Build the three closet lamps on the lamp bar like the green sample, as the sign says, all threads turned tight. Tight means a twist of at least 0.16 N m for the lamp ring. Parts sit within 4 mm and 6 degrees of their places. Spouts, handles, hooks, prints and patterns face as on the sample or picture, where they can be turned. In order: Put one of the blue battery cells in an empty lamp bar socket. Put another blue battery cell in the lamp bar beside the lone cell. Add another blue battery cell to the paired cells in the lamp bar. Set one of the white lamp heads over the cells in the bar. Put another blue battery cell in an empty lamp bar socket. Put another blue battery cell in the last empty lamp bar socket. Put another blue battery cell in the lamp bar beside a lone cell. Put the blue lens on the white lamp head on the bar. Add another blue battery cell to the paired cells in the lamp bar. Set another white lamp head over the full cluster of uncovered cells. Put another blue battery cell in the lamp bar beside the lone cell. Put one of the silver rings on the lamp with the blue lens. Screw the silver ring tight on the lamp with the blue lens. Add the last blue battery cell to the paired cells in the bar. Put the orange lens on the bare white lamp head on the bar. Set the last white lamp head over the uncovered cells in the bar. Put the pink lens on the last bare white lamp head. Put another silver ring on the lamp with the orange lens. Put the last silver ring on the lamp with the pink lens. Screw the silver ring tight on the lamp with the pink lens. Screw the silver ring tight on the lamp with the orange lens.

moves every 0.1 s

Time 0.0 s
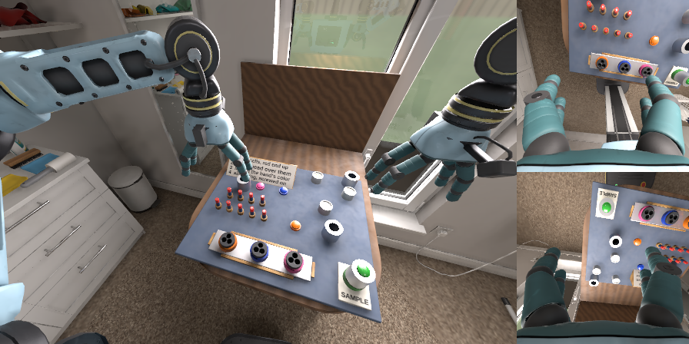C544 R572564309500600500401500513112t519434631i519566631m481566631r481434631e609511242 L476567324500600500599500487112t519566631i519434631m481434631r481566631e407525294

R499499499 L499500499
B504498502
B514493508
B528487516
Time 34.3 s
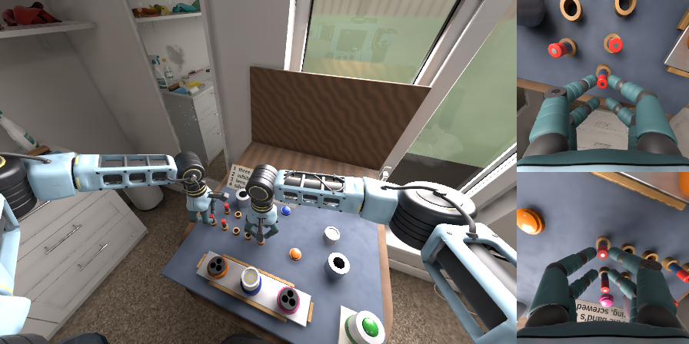C544 R501634323500600500400500506014t518484631i519514630m481515630r481486630e571567292 L454634336500600500488500401010t518513631i519486631m481489630r481510630e397551293

R500500499500495500500t500506499i500493498m500493498r500507498 L502472496
R500500499500495500500t500509498i500489496m500489496r500511496 L507462482i500515493m500509496r500491496
R500497498500495500500t500510497i500485494m500487495r500513495 L512461465501499500500t500491497i500515494m500508497
R500486498 L517470448500498501500e491488490
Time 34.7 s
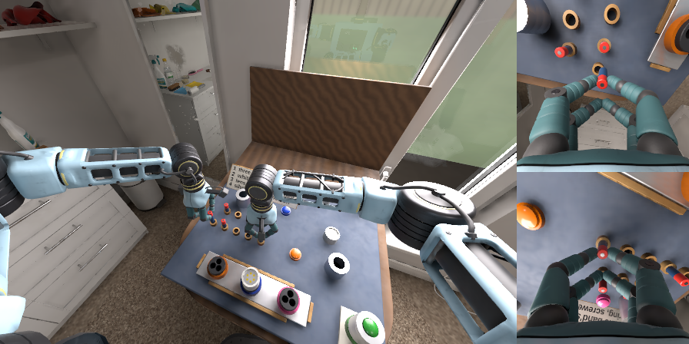C544 R501634323500600500400500500009t518487630i519512630m481506628r481494628e570567292 L456624331501600500487500401009t518512630i519487630m481494628r481505628e394547290

R502472495t500509497i500485494m500492497 L520480438500497501500e493492492
R510462480500501500500 L521489433499497500500e497494495
R520460461500503500500 L521493434499497500500e499496498
R530469442500505500500 L518496444499497500500e501497501
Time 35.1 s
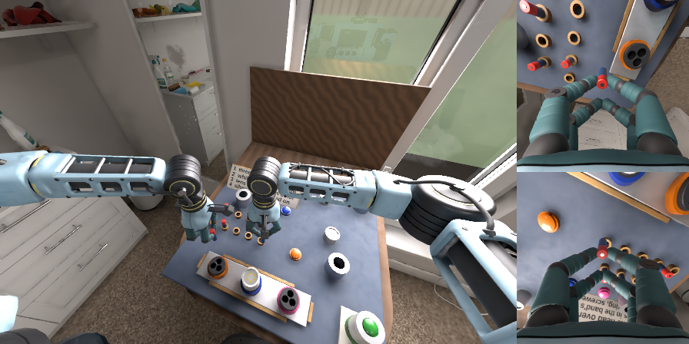C544 R504624318500600500400500500009t518487630i519512630m481506628r481494628e576562292 L463619311500600501490501400009t518512630i519487630m481494628r481505628e392545288

R535480430500506500500 L515497456499497500500e505498504
R537490427499506500500 L509502473
R535494430499506500500 L505506486
R529497442498505500500e531496483 L502508495
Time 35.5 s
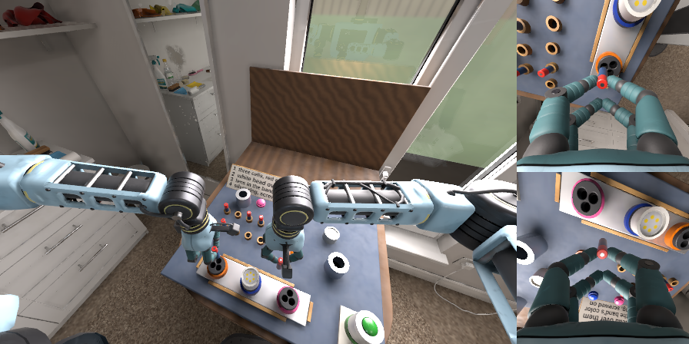C544 R514618296499600501400499507009t518487630i519512630m481506628r481494628e590560287 L466619300500600500493500400009t518512630i519487630m481494628r481505628e393545289

R521498457499504499500e522496488 L501508498
R513502474499503499500e513501492
R506506487e506505496
R502508495e503506498
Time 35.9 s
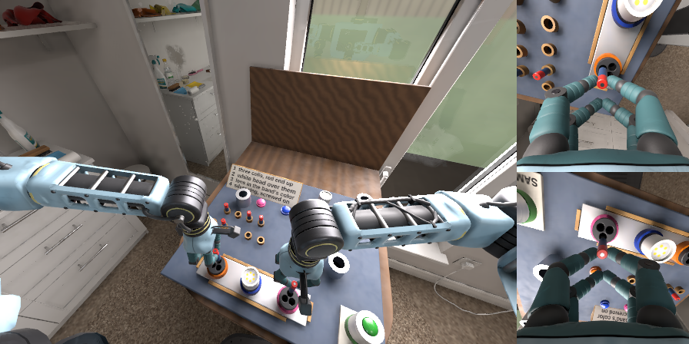C544 R520618285500600501401500510009t518487630i519512630m481506628r481494628e596560283 L466621300500600500493500400009t518512630i519487630m481494628r481505628e393545290

R500508498e501503500 L500500499
R500505499499500500500
hold
hold
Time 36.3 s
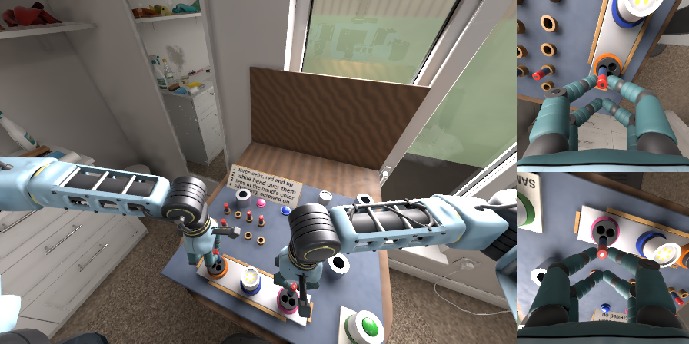C544 R520621285500600500401500511009t518487630i519512630m481506628r481494628e596561283 L466621300500600500493500400009t518512630i519487630m481494628r481505628e393546290

hold
L501503498502500502500
L501506497503500503500
L501511497
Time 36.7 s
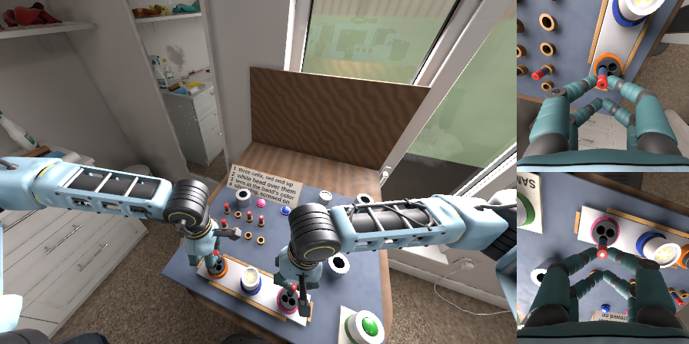C544 R520621285500600500401500511009t518487630i519512630m481506628r481494628e596561283 L466622300498600502493502400009t518512630i519487630m481494628r481505628e394546291

L501514498501500502500
L500517498
L500518499
L500518499
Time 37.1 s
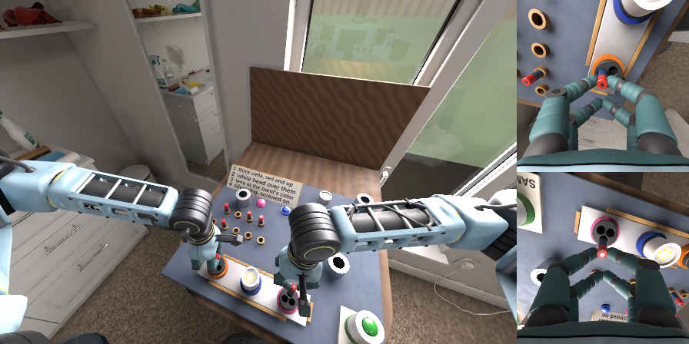C544 R520621285500600500401500511009t518487630i519512630m481506628r481494628e596561283 L466628300497600502493502400009t518512630i519487630m481494628r481505628e396548292

L501515499
L500510498
hold
hold
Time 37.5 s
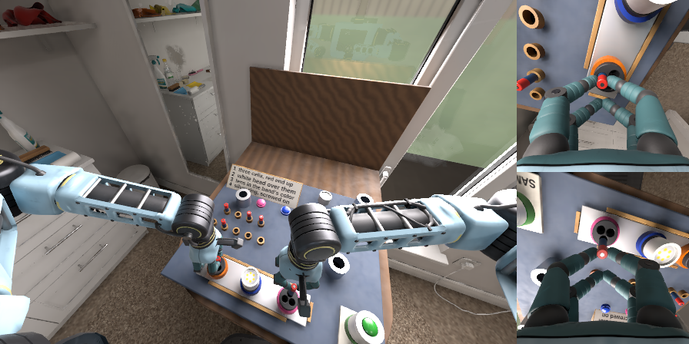C544 R520621285500600500401500511009t518487630i519512630m481506628r481494628e596561283 L466631300497600502493502400009t518512630i519487630m481494628r481505628e397549293

L501500499
hold
hold
R500503499 L500499499t500495498i500508497m500504498r500496498
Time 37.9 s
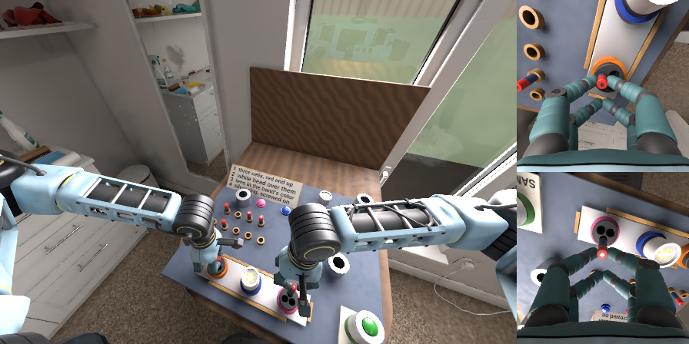C544 R520621285500600500401500511009t518487630i519512630m481506628r481494628e596561283 L466631300497600502493502400009t518512630i519487630m481494628r481506628e397550293

R500507499 L500497498t501500500i500499500m500499500r500499500
R500512499 Lt500502500i500498500m500498500r500502500
R500515499 L501495499t500504500i500496500m500496500r500504500
R500517499 L501486500
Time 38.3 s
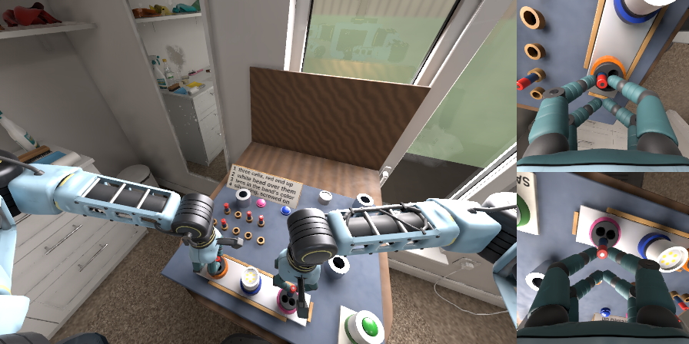C544 R520625285500600500401500511009t518487630i519512630m481506628r481494628e596563283 L466630299497600502493502400015t519515630i519483631m481491628r481508628e397549293

R500518500 L500477504i500498500m500497500r500504500
R500518499 L499476520500502500500t500502500i500499500m500495501r500506501
R500516499 L499480539500505499500m500494502r500507502
R500511499 L498487555499507499500r500506502e507491504
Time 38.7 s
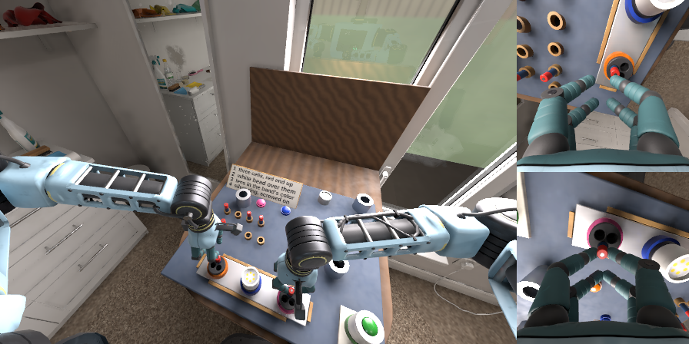C544 R520631285500600500401500511009t518487630i519512630m481506628r481494628e595566283 L466623307498600502490502401018t519517630i519482631m481486629r481514629e395547292

L498492562499508499500m500496502
L498498563499508499500t500501500r500503501
R501500499 L498504559500507498500t500501501m500498501r500502501
L499519543500506498500
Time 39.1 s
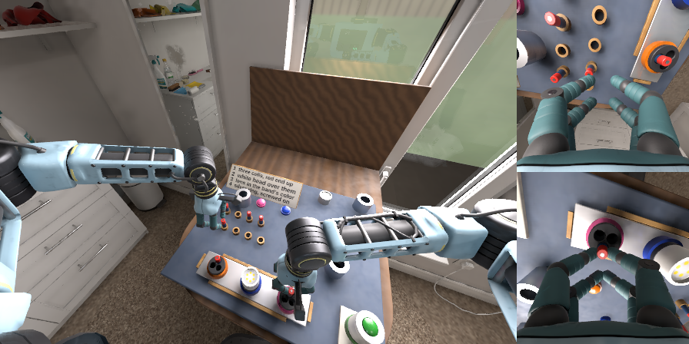C544 R520631285500600500401500511009t518487630i519512630m481506628r481494628e595566283 L465623328499600500481500402020t519518631i519482631m481483631r481517631e399545295

L499532524500505499500
L500533509
L500526502
L500515499
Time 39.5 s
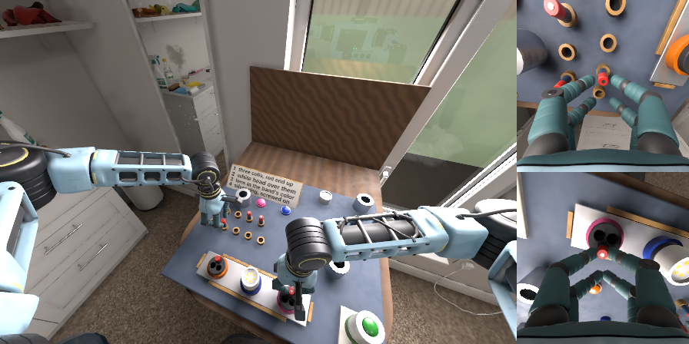C544 R520631285500600500401500511009t518487630i519512630m481506628r481494628e595566282 L465632332500600499478499402020t519518631i519482631m481482631r481518631e402550298

hold
hold
hold
hold
R501499499t500505498i500492497m500496498r500504498 L501499499501502500500t500494499i500504500m500505500r500495500
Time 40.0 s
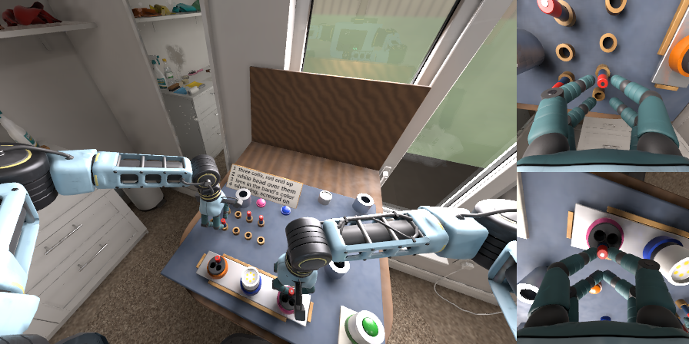C544 R520631285500600500401500511009t518487630i519512630m481506628r481494628e595566282 L465633332500600500478500402020t519518631i519482631m481482631r481518631e403550298

R501498499t500499500i500499500m500499500r500499500 L501499500501503500500
R501497499t500498500i500502500m500502500r500498500 L501499500500505500500t500494500i500504500m500505500r500495500
R501497502t500496500i500504500m500504500r500496500 L501500500500505500500i500504500m500503500r500496500
R502499514t500490500i500511500m500513501r500488501 L501500500500505500500t500498500i500504499m500504499r500496499
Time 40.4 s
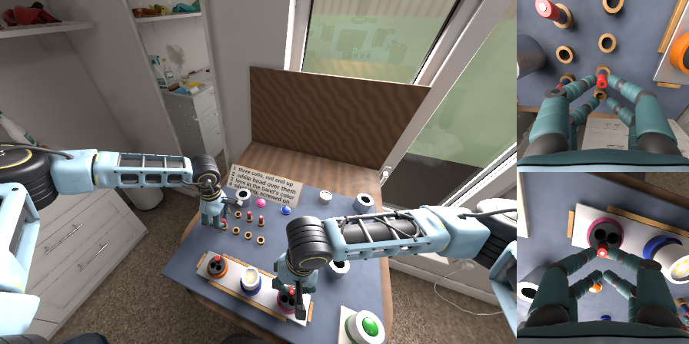C544 R520630286500600500401500511015t518484631i519515631m481508628r481491628e596566282 L465633332500600500473500404011t519513632i519485631m481488631r481512631e403551298

R503501529500499500500t500482500i500520500m500523502r500478502 L500498500500505500500t500495497i500510496m500509496r500491496
R504503547i500516500m500521502r500479502 L500488500t500491495i500514494m500513494r500488494
R505504561501498500500m500515501e493496505 L500476497500503500500t500493496i500512495m500509496r500491496
R505505569501498500500t500497500i500504500m500508501r500492501e489495508 L502463484500509500500t500490496i500515494m500509496r500491496
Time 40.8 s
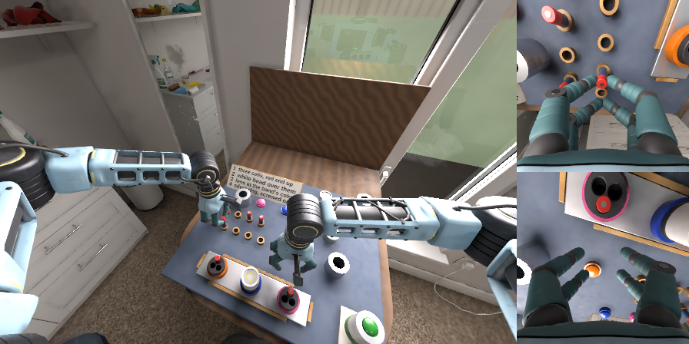C544 R521632301500600499400500509048t518467631i519532631m481530630r481470630e595565283 L465629332500600500469500405009t519512630i519486631m481494628r481506628e402549297

R506505571501498500500e484496510 L503457468500516500500i500516494m500509496r500491496
R506505572501498500500 L504462450500523500500m500510496
R506504571502498500500 L504472438500527500500r500491496
R506505570502497500500m500501500r500499500 L505482434500529500500e487492487
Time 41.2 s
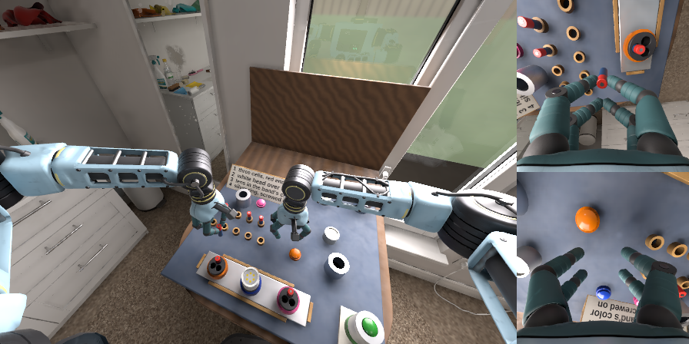C544 R523634325500600499400501507049t518467631i519532631m481532631r481468631e589565287 L467618316500600501446501416009t519512630i519487631m481495629r481506628e397545293

R505504565 L505487437499529500500e493494491
R504503551 L505491448499527501500e495493495
R503502535 L504495462499523501500
R502501519 L503501477499515500500
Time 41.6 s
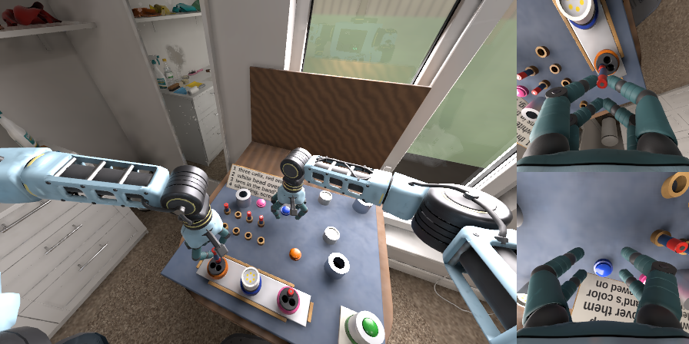C544 R524635341500600499400500505049t518467631i519532631m481533631r481467631e580566290 L468615301500600501424501435009t519512630i519487631m481495629r481506628e394543290

L502506488499508500500
L501508495
L501507498499501500500
L501504499
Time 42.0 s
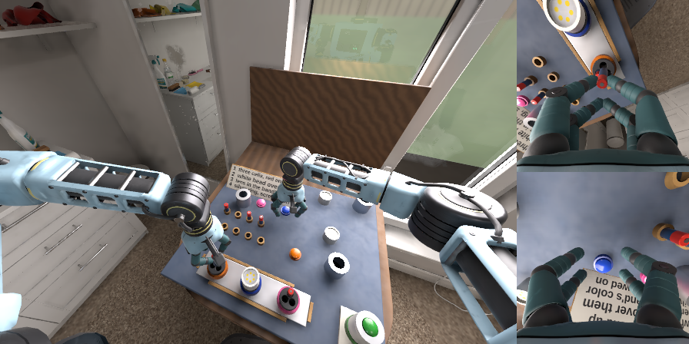C544 R524635343500600500400500505049t518467631i519532631m481533631r481467631e579566290 L468617299500600500421500439009t519512630i519487631m481495629r481506628e395543290

hold
hold
hold
R500509499t500502500i500496500m500496500r500504500 L501505497502500499500
R500518500t500506500i500491499m500491499r500509499 L501509496504500497500
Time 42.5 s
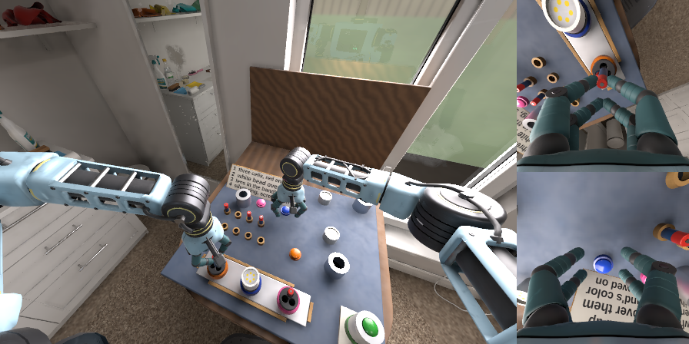C544 R524636343500600500400500505047t518468631i519531631m481531631r481469631e578566290 L468618299501600501421501439009t519512630i519487631m481495629r481506628e395544291

R500521499t500502500i500497500m500497500r500503500 L501513496504500497500
R501517499t500499500i500502500m500502500r500498500 L500514497
R501510499 L500515498
Rr500497500 L501516499
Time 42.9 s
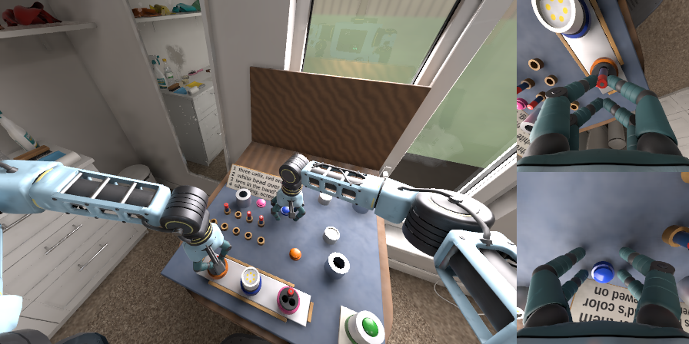C544 R524642343500600500400500505045t518469631i519530631m481530631r481469631e577569290 L469623298503600504421505439009t519512630i519487631m481495629r481506628e394546290

R501501499500500501500 L501517499
L501518499
L500518499
L500516499
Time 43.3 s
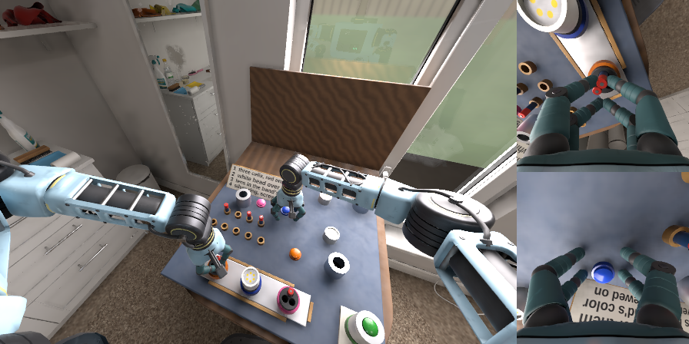C544 R524642343500600500400500505047t518468631i519531631m481531631r481469631e577569290 L469629298503600504421505439009t519512630i519487631m481495629r481506628e395549292

hold
L501505499
hold
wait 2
R501501499500498500500t500512500i500489500m500489500r500511500 L501499499t500495499i500508497m500504498r500495498
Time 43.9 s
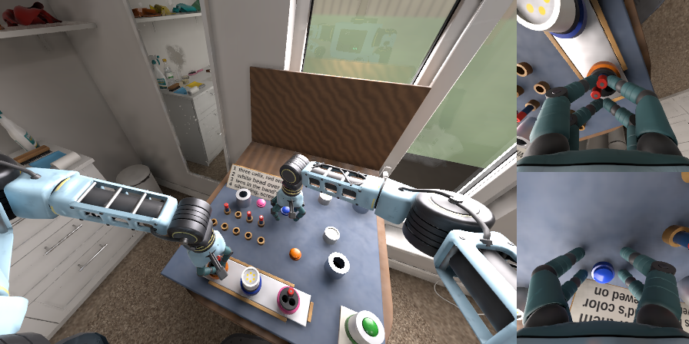C544 R525642343500600500400500505047t518468631i519531631m481531631r481469631e577569290 L469631298503600504421505439008t519512630i519487631m481495629r481506628e395550292

R501501499500497500500t500504499i500494499m500494499r500506499 L501498499t501500500i500499500m500499500r500499500
R501501499500495500500t500508499i500488498m500487498r500513498 L501497499t500502500i500498500m500498500r500502500
R502501499500495500500t500511497i500483495m500481495r500517495 L501495500t500504500i500496500m500496500r500504500
R502500498500495500500 L501487502i500497500r500504500
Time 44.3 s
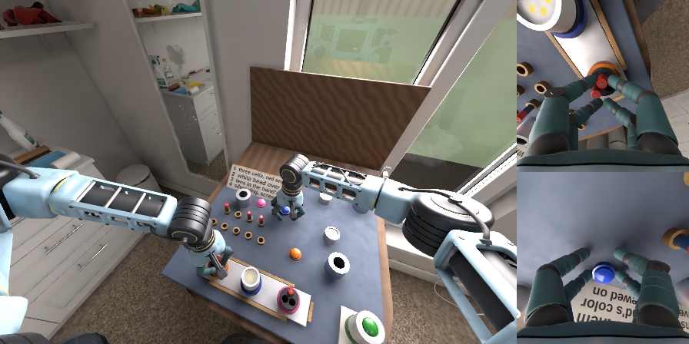C544 R525642343500600500400500501026t518477630i519519629m481525631r481478630e578569290 L469631298503600504421505439014t519514631i519484631m481492629r481508629e395550292

R502498497500495500500t500508498m500482495r500514496 L500478508500498500500
R500489494i500495499r500514496 L499477526500490501500m500494501r500505501
R498483492e504490501 L498482536500486501500t500501500m500493502r500506502e502489501
R498485493 L498490529500488501500t500501500m500493502r500506502
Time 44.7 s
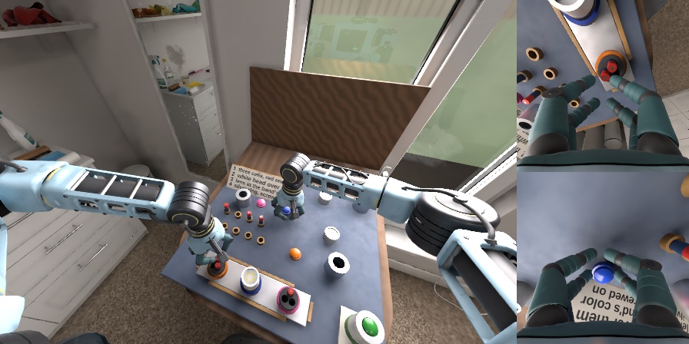C544 R524639342500600500400500496008t518485628i519509626m481524630r481477630e579568290 L468624305502600504426504433018t519517631i519482631m481487630r481513630e395547291

Lt500501500
hold
R500499498 Lr500502500
Lm500499500
R500499499500501500500i500501500 Lr500501500
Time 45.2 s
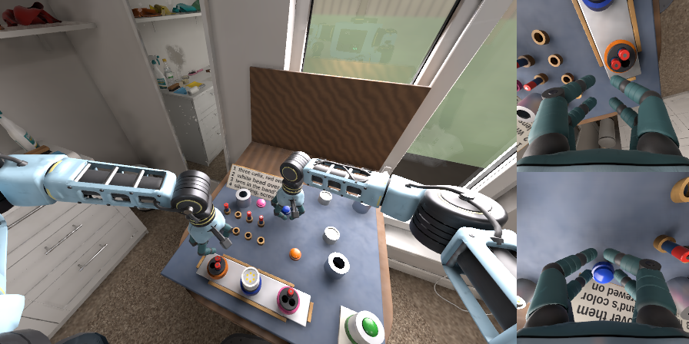C544 R524638341500600500400500496007t518485628i519509626m481524630r481477630e579567290 L468623309502600504430504429019t519518631i519482631m481483631r481518631e395546291

R499497503500512500500t500496501i500505501m500489497r500510497
R497494508500525500500t500489503i500515504m500500499r500499500
R496492511500529500500t500483503i500522504m500508500r500491500
R496492511500525500500t500486502i500520503m500509500r500490500
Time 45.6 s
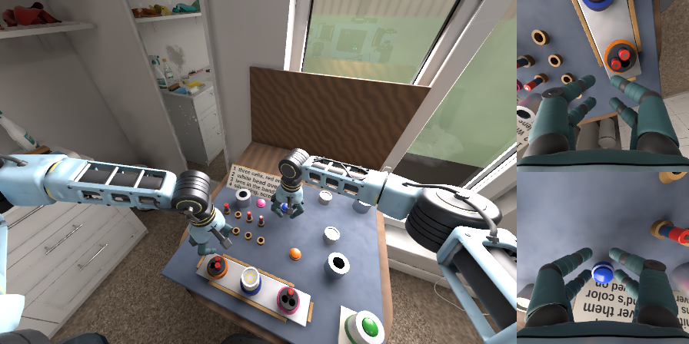C544 R523636343500600500401500517028t518476630i519520630m481526630r481475631e577567291 L468623309502600504430504429019t519518631i519482631m481482631r481518631e395546291

R498494507500516500500m500509501r500490501
Rm500505501r500495501
Rr500498500
Rt500499500
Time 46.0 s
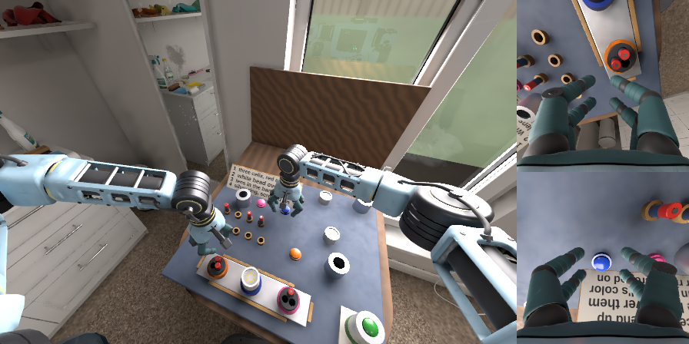C544 R523635345500600500405500530048t518468631i519532631m481534631r481466631e575566291 L468623309502600504430504429019t519518631i519482631m481482631r481518631e395546291

Rr500501500
Rm500499500
R501501498t500502500i500497500m500497499r500503500
R502505496t500506499i500492499m500491499r500508499
R502511495t500502500i500497500m500497500r500503500
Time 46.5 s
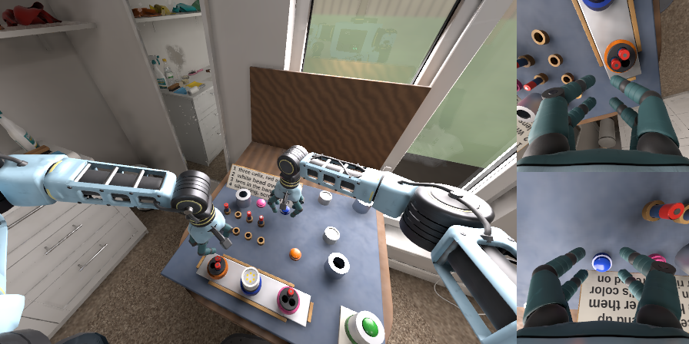C544 R523636345500600500405500530042t518470631i519529630m481529631r481471631e576567291 L468623309502600504430504429019t519518631i519482631m481482631r481518631e395546291

R502516495t500499500i500501500m500501500r500499500
R501517497
R501514498m500502500
R500510499r500499500
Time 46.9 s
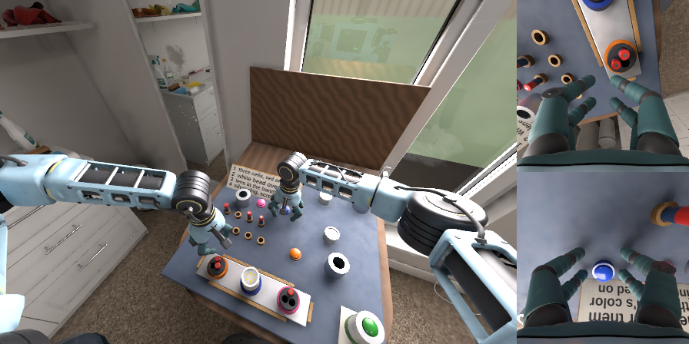C544 R523641344500600500405500530046t518468631i519531630m481531631r481469631e575569291 L468623309502600504430504429019t519518631i519482631m481482631r481518631e395546291

hold
R500501499501500500500
R501501499
hold
hold
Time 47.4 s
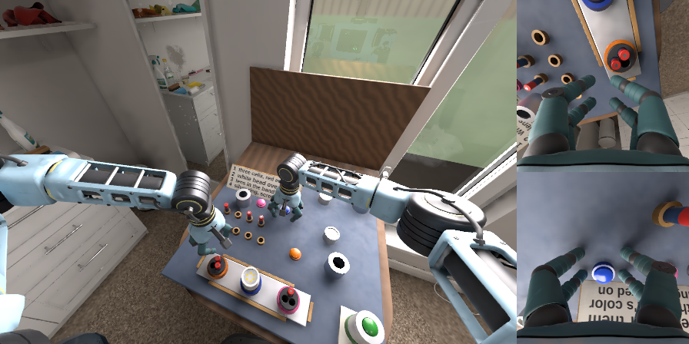C544 R523642344500600500405500530046t518468631i519531630m481531631r481468631e575570291 L468623309502600504430504429019t519518631i519482631m481482631r481518631e395546292

R500501499500502500500t500510500i500490500m500490500r500510500 L500498509500496500500
R500500499500503500500t500503500i500496500m500496500r500505500 L499497520500492501500
R499500500500505501500t500507499i500490498m500488498r500511498 L498497530500487501500
R499501500500505501500t500511497i500484496m500482495r500517495 L498497536500482501500
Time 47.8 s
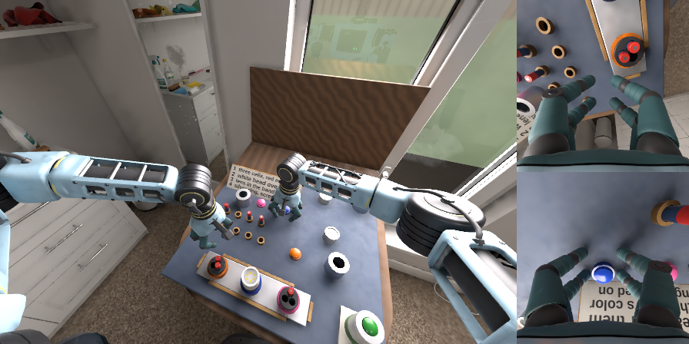C544 R523642344500600500405500533036t518473631i519525630m481527631r481474631e575570291 L467623314501600504435503424019t519518631i519482631m481482631r481518631e396546293

R500500500500505500500t500512497m500482495 L498497538500479501500
R499498498500505500500i500488497m500484496r500515496 L498497538500478502500
R497489494m500485496e502492501 L497497538500478502500
R494479488t500501500i500498499 L497497537500478502500
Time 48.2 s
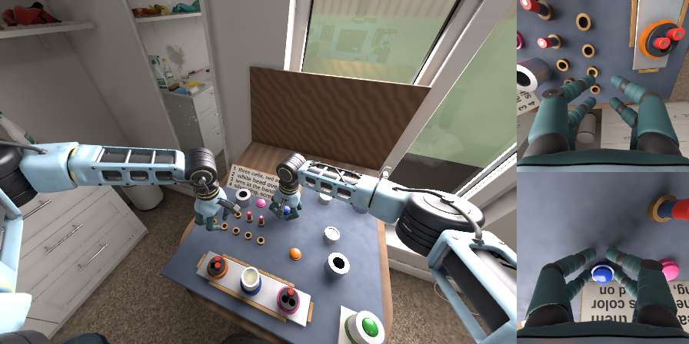C544 R522641344500600500407500538010t518484628i519510627m481523630r481476630e575570291 L466622327498600503455502411019t519518631i519482631m481482631r481518631e400546295

R495479488 L498497526500484501500
hold
hold
L501499500
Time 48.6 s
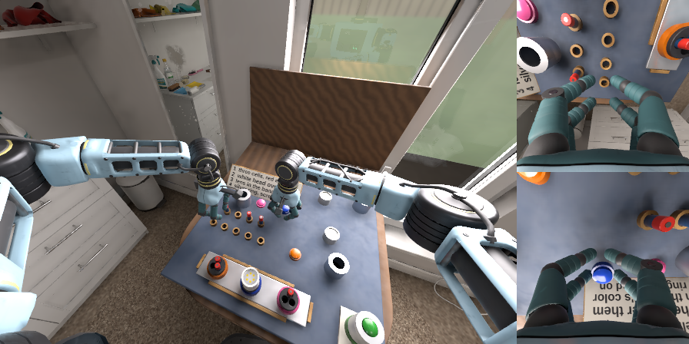C544 R521636341500600500408500538009t518484628i519510626m481523630r481476630e577567291 L466622333497600502468501405019t519518631i519482631m481482631r481518631e402546297

hold
Ri500500501
R499498495 L500499501500499500500
R494495484 L500499508500494500500
R486490469500501500500 L499500515500489501500
